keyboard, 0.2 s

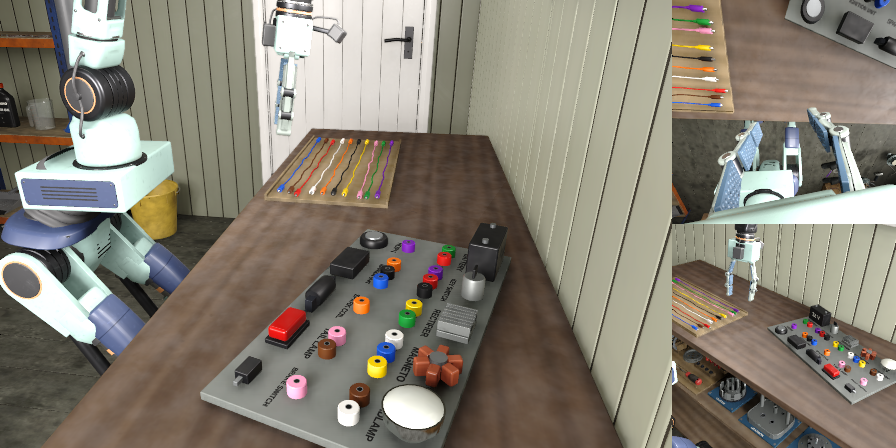R -100 218 979, -14 99 -2, 16 0 -99, 75. Base. Camera 446, 0 40 91, 100 0 0

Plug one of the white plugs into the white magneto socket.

> d8 f14 w32 k1 q9 j5 x40
